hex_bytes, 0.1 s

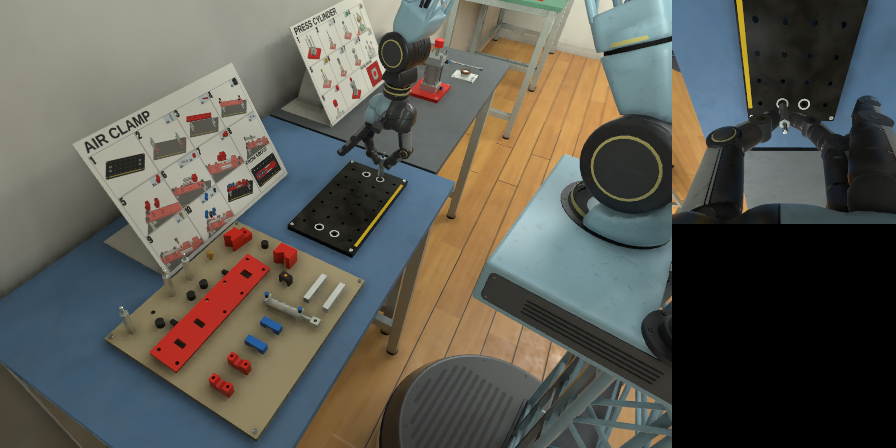R 150 620 908, -3 100 2, -86 -4 50, 7, tips 0 -16 175, 30 102 174, 0 14 178, -30 102 174. Camera 1547, 3 68 73, 100 -5 0

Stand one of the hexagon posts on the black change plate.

8007FC81B800800800FFF800800800800800800800800800800800800
